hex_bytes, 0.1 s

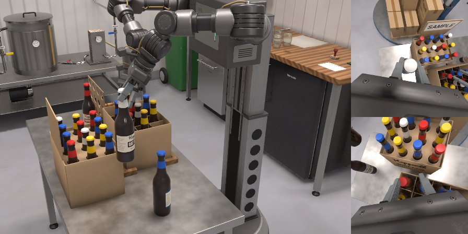R -213 680 1520, -32 83 -45, -81 1 59, 50. L -176 508 1200, -57 82 -5, -9 0 100, 29. Base. Camera 988, 0 44 90, 100 0 0

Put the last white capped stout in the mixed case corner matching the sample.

7BA9247CF7BE79F8778B688B8EB7747E9807828FFF800800800
